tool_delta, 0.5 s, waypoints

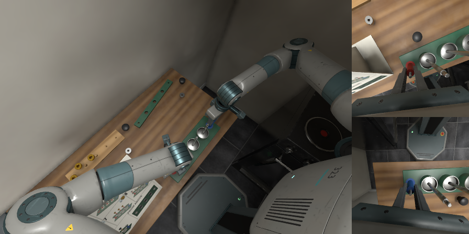R 229 801 348, 0 100 0, -77 0 -63, 24. L 39 801 117, 0 100 0, 82 0 57, 24. Base. Camera 876, 5 91 41, 100 -6 0

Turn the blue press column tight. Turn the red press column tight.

R500500499500500645476 L501500499499499636476 B500500500
